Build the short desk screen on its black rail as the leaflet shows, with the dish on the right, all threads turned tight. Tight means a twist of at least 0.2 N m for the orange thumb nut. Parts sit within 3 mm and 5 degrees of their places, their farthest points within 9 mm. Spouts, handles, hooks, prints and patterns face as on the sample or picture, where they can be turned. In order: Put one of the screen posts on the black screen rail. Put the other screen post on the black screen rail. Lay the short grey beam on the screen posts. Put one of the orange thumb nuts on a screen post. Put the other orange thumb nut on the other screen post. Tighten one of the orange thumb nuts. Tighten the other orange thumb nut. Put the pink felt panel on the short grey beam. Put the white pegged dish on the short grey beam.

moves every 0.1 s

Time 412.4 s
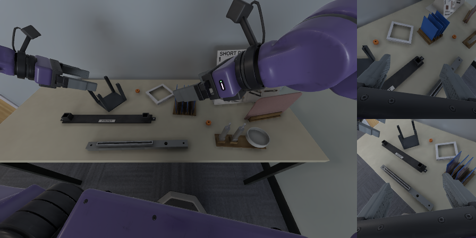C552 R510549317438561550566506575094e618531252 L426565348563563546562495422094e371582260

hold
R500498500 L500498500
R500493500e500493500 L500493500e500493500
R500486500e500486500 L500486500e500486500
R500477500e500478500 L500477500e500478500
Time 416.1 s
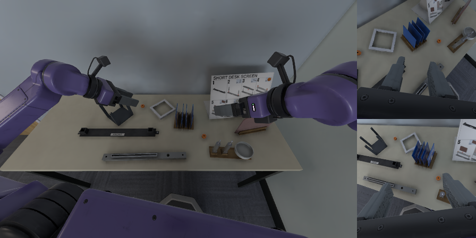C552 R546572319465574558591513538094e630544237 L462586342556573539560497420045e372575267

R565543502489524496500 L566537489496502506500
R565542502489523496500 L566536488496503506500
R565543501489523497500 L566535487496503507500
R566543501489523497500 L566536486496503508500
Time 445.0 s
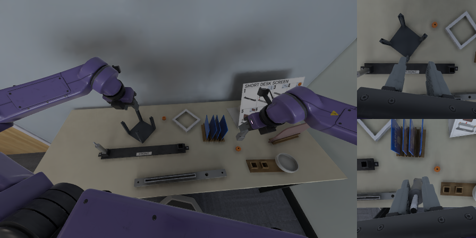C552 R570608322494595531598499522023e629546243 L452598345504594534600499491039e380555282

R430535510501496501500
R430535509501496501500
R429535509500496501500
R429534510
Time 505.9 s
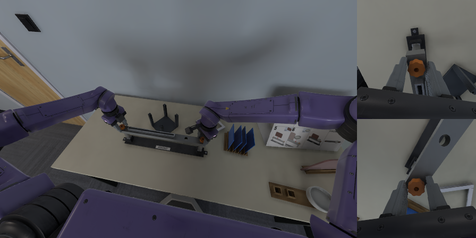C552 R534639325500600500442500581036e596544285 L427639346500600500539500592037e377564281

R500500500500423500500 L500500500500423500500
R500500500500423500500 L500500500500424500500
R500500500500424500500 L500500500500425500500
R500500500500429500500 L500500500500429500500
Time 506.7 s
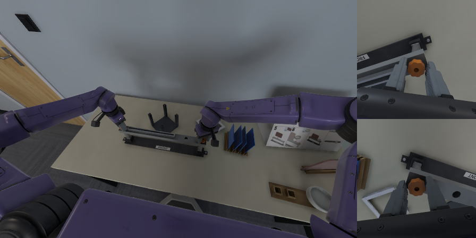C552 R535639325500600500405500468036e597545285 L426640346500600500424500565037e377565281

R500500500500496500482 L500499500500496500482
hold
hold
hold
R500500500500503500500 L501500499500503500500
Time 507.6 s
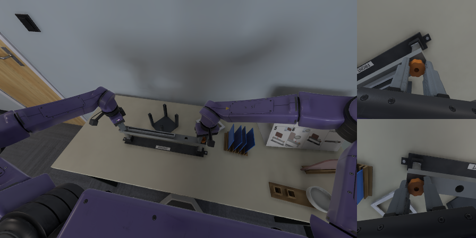C552 R535639325500600500400500493028e596544285 L427639346500600500443499582029e377565281

R500500500500572500500 L500500500499572500500
R500500500500575500500 L501500499500575500500
R500500500501576500500 L501500499500576500500
R500500500501576500500 L500500499500576500500
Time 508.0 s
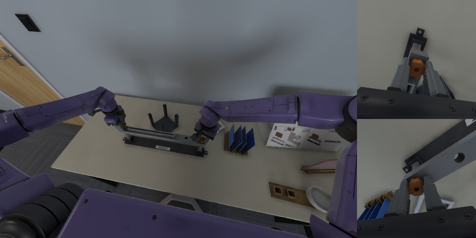C552 R534639325500600500424500565028e596544286 L427639346500600500516500599029e377564281

R500500500501577500500 L500500500499577500500
R500500500501577500500e500498499 L500500500499577500500
R500500500501577500500 L500500500499577501500
R500500500500576500500 L500500500500577501500
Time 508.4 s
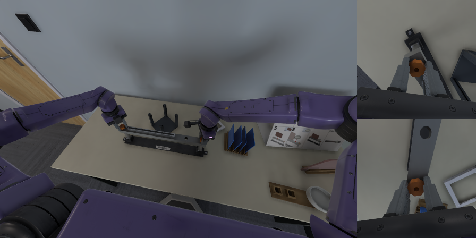C552 R534639325500600500495500600028e596544286 L427639347500600500583500556029e378563282

R500500500500576500500 L500500499500576500500
R500500500500577500500 L499500500500576500500
R500500500501577500500 L499500500500576500500e500500500
R500500500501577500500 L500500500500577500500
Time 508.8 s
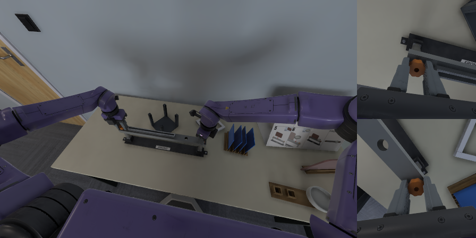C552 R534639325500600499569500573028e597544286 L427639346500600500598500478029e378562282

R500500500500577500500e498497500 L500500500500577501500
R500500500500577500500 L500500500501577501500
R500500500500577500500 L500500500501577500500
R500500500500576499500 L500500500500577500500
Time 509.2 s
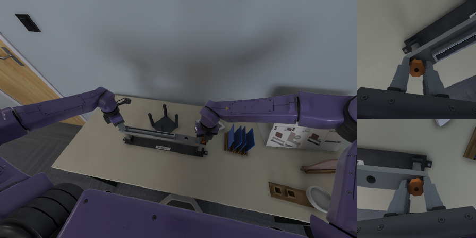C552 R534640325500600500600500500028e596544286 L427640346500600500551500414029e378561282

R500500500500576499500 L500500501500577500500
R500500500500576500500 L500500501500577500500
R501500500500577500500 L500500500501577500500
R501500500500577500500 L500500500501577500500
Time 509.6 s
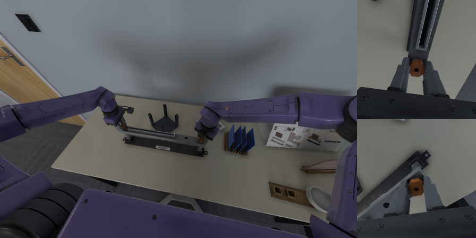C552 R534640325500600500569500427028e597544285 L427640346500600499472499404029e379559282

R500500500500577500500 L500500500501577500500
R500500500500576500500e498498500 L501500501500575500500
R500500500499571500500 L501500501500571500500
R500500500499563500500 L501500500500562500500
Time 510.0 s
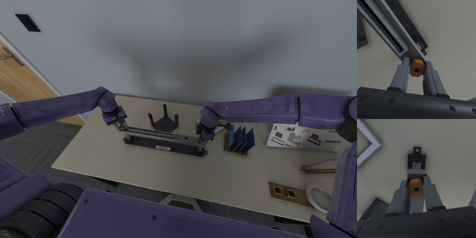C552 R534640325500600500495500400028e596544286 L427640346499600500412499453029e380557283

R500500500500544500500 L500500500500544499500
R500500500500525500500 L500500500500525499500
R500500500500511500500
hold
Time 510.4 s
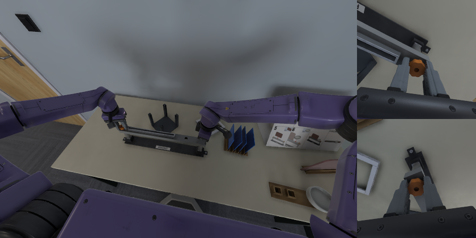C552 R534640325500600500459500409028e596544286 L426640346500600500401500489029e380556283

hold
hold
R500500500500500500510 L501500500500500499510
R500500500500500500508 L501500500500500499508
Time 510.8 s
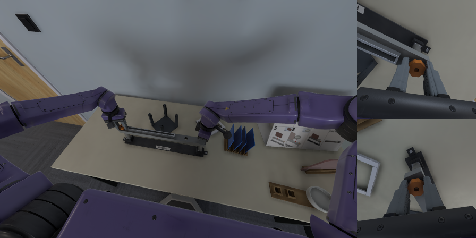C552 R534640325500600500457500409037e596544286 L426640346500600500401500490039e380556283

hold
hold
R500500500500497500500 L500499500500497500500
R501500499500483500500 L500499500500483500500
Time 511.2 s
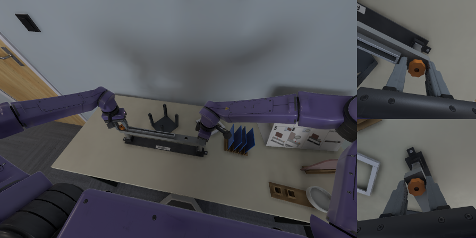C552 R534640325500600500459500409036e596544286 L427640346500600500401500488037e380556283

R501500500500465500500 L500499500500466500500
R501500499500447500500 L500500500500448500500
R500500500500435500500 L500500499500435500500
R500500500500429500500 L500500499500428501500
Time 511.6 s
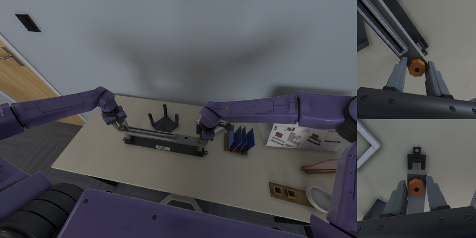C552 R535640325500600500511500401036e597544285 L427640346500600500420500440037e379557283

R500500500500425500500 L500500499500425500500
R500500500500424500500 L500500500500424500500
R500500500500423500500 L500500500500424500500
R500500500500424500500 L500500500500424500500
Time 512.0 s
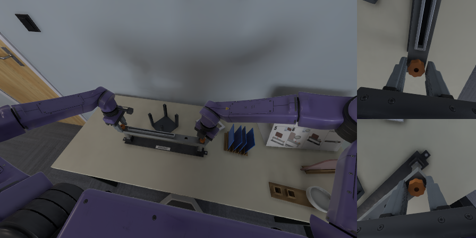C552 R534640325500600500579500439036e597545286 L427640346500600500488500401037e379559282

R500500500500424500500 L500500500500423500500
R500500500500423500500e499497499 L500500500500423500500
R500499499500423500500 L500500500500423500500
R500499499500423500500 L500500500500423500500
